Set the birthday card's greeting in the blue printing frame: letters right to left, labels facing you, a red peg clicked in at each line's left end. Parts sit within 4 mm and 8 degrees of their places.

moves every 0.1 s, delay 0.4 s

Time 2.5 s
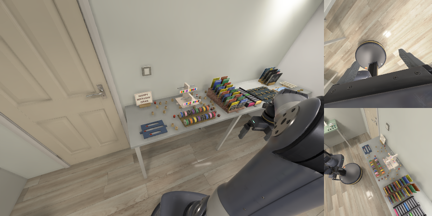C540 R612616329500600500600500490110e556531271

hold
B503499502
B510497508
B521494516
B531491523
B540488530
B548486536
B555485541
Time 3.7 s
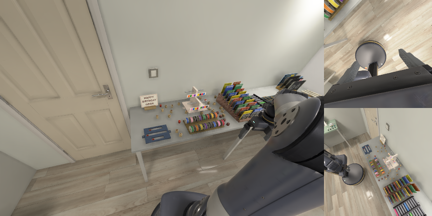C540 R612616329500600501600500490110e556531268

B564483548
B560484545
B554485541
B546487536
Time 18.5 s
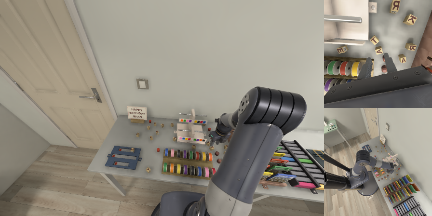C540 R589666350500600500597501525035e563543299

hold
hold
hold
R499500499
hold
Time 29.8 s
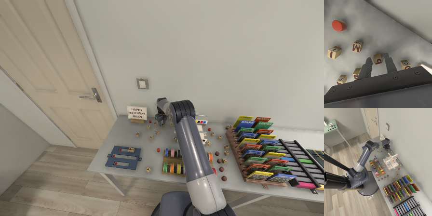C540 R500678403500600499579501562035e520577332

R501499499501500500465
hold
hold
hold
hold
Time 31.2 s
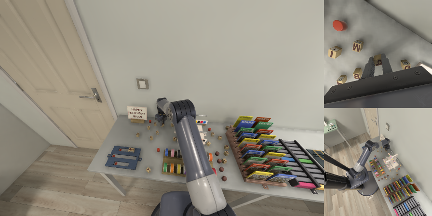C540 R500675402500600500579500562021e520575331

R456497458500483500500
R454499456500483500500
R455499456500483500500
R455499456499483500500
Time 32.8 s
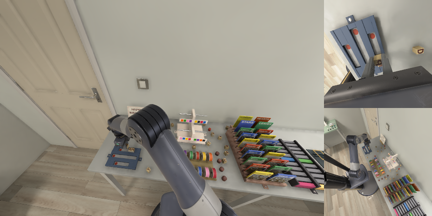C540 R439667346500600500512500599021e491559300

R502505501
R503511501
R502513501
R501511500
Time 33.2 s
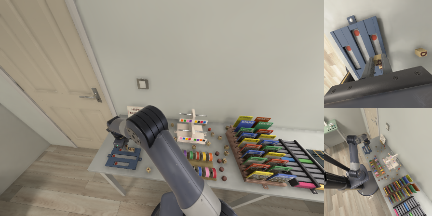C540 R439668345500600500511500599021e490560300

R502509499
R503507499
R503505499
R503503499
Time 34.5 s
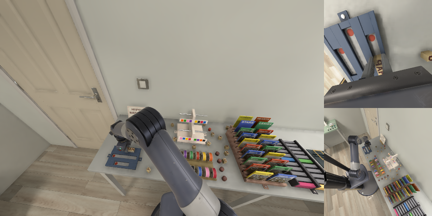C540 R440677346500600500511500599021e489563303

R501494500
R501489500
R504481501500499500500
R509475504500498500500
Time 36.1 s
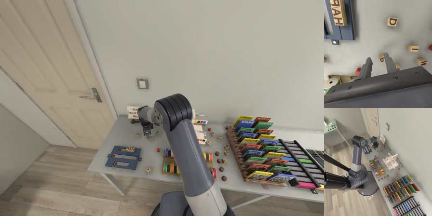C540 R476667368500600499475501597035e508556311

hold
R501499499
R501500499
R499508498
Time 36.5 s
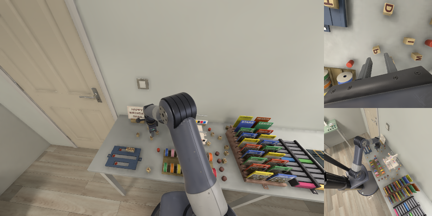C540 R481667372500600500470500595035e512556313

R497517496
R497521496
R499521498
R501516499
R501510499
hold
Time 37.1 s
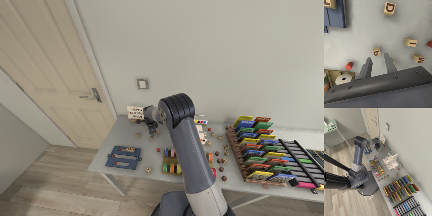C540 R481671371500600500470500595035e511558314

hold
hold
R501499499500500500465
hold
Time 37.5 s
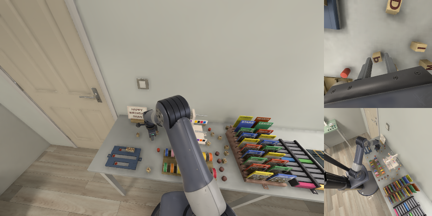C540 R480679371500600500470500595035e509561317

hold
hold
hold
hold
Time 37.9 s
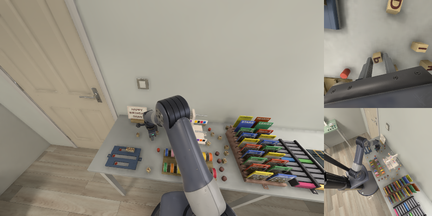C540 R480679371500600500470500595027e509561317

R501497500
R501492500
R500482499500501500500
R499471498500502500500
R496468497500509500500
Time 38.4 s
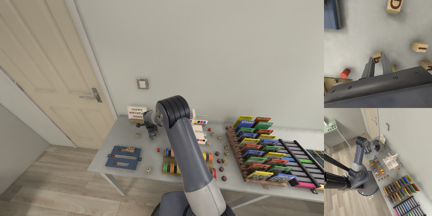C540 R480679371500600500470500595021e509561317

R492476495500519500500
R488486492500529500500
R484493490500537500500
R482498489500541500500
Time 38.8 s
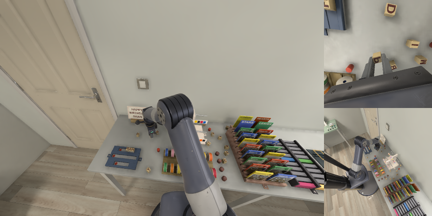C540 R480670371500600500473500596021e511558314

R482500489500542500500
R482500489500542501500
R482499489500542501500
R482499489500542500500
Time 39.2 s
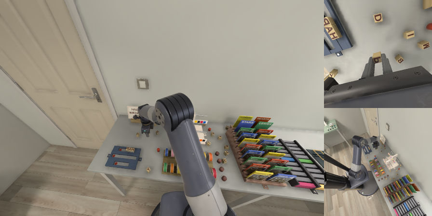C540 R474665367500600500520500598021e509555310

R482499489500542500500
R482500489501543500500
R482499489501543500500
R481499489500543500500
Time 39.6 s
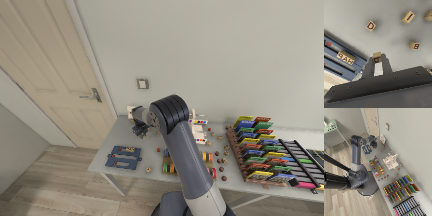C540 R465665363500600500574500568021e506555308

R482499489500543501500
R482499489500543501500
R482499489500542500500
R482499489500542500500
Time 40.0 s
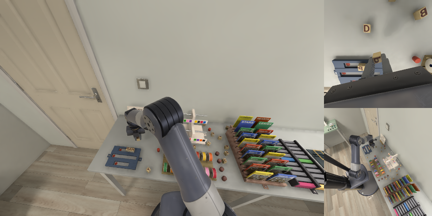C540 R457665358500600500599500510021e501556306

R482499489500543500500
R482500489500543500500
R482500489500543500500
R482499490501541500500
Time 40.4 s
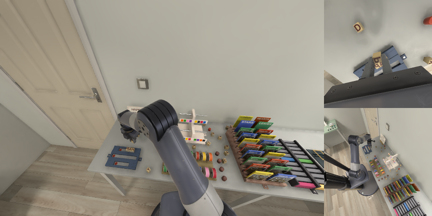C540 R449665354500600500586500449021e497557304

R482499490501541500500
R485501491500536500500
R489505493500527501500
R494507495500517501500
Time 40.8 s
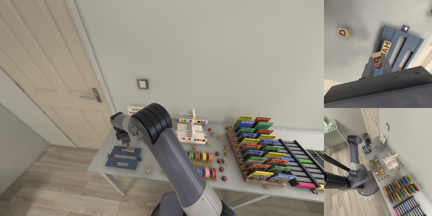C540 R441665349500600500539500408021e493559302

R498507498
R500506499500502500500
hold
hold
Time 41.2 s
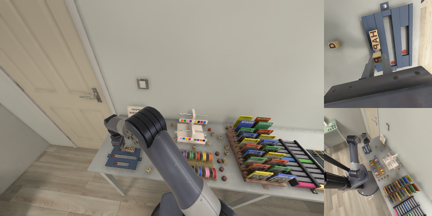C540 R435666346500600500493500400021e489561300

hold
R501504500
R502510501
R502512501
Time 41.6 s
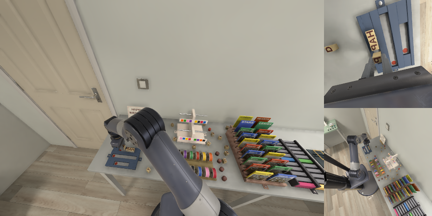C540 R434669346500600500489500401021e488562301

R501511500
R502510499
R503508499
R503505499
R503503499
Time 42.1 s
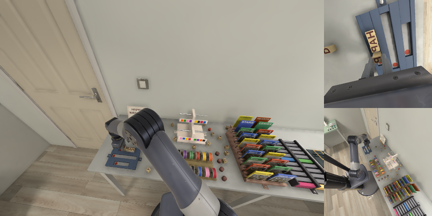C540 R435672346500600500489500401021e487564302

R503502499
R502503499
hold
hold
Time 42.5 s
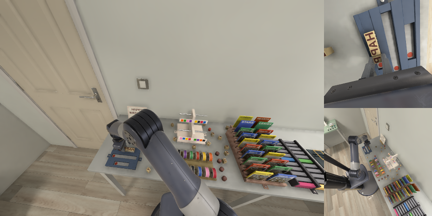C540 R435676346500600500489500401021e487565303

R501500499500500500514
hold
R501499499
R501497500
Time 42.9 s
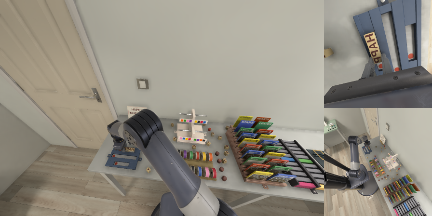C540 R436677346500600500489500401021e487566303

R501494500
R501490499
R503479498500499500500
R507470494500496500500
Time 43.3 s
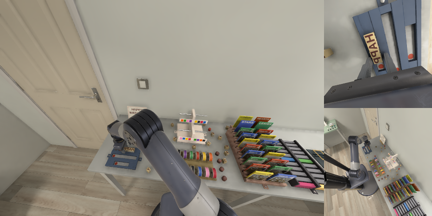C540 R436677346500600500489500401035e487565303

R519474486500488500500
R532485475500480500500
R543493468500474500500
R549497463500470500500
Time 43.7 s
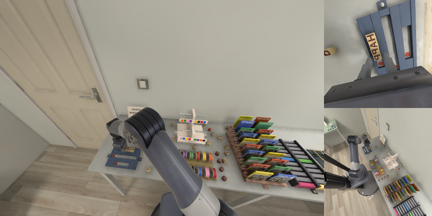C540 R437670345500600500490500400035e488563301

R552499461500468500500
R551499461500468499500
R549499463499469499500
R544501466499472500500
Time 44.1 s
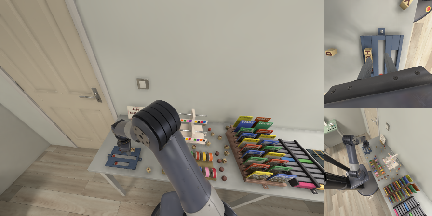C540 R451665334500600500522500403035e497551294

R531507476500480500500
R519514486500488499500
R509524494
R503531498
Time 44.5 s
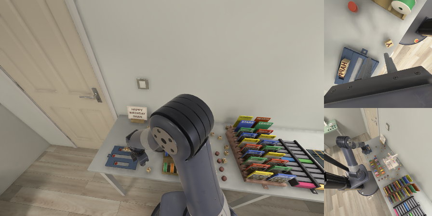C540 R472665318500600500564501423035e510540285

R501526500
R500516500
R501506500
R501501500
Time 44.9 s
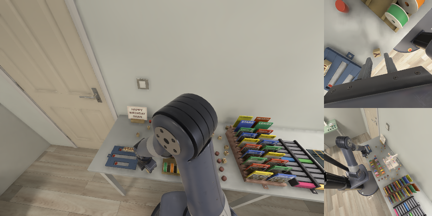C540 R479673313500600500575500434035e511539284

hold
hold
hold
R501499500500500500465
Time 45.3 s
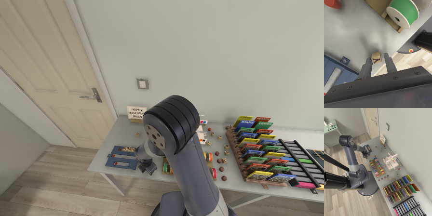C540 R480679313500600500575500434035e506543289

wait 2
R501500499
R501499499
R501495499
R500489500
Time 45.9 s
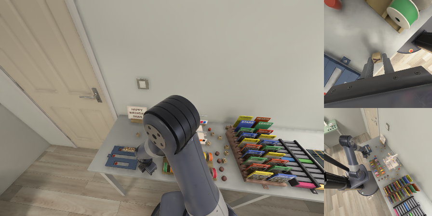C540 R479679313500600500575500434022e506543289

R499477501
R495468504500503500500
R483471512500510500500
R470480521500518500500
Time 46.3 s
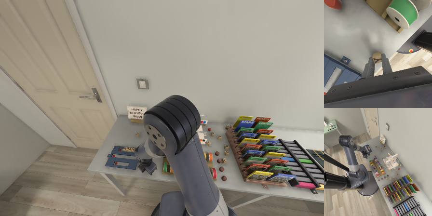C540 R479678313500600500575500434021e506543288

R458490529500524500500
R449496535500528500500
R445500537500530500500
R446501538501531501500
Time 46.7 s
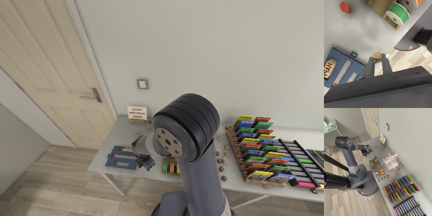C540 R475667316500600501570500429021e511539283

R447500537501530501500
R449500535501529501500
R460503527501523501500
R473506518501515501500
